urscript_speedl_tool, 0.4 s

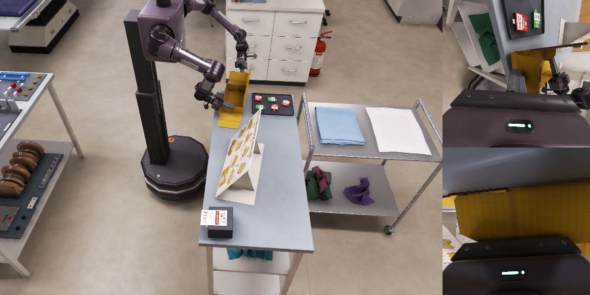R 79 1310 1556, 92 35 -18, 20 -1 98, 2. L 150 1284 1814, 2 69 -73, -30 -69 -66, 0. Base. Camera 2181, 1 73 68, 100 -1 0

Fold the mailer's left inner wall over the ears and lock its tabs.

speedl(in_tool([0.000, 0.000, 0.000, 0.00, 0.00, 0.00]), a=5) # right
rq_move(253) # right
speedl(in_tool([0.006, 0.081, 0.038, 0.02, 0.26, 0.25]), a=5) # left
rq_move(255) # left
set_base([0.000, 0.000, 0.000])
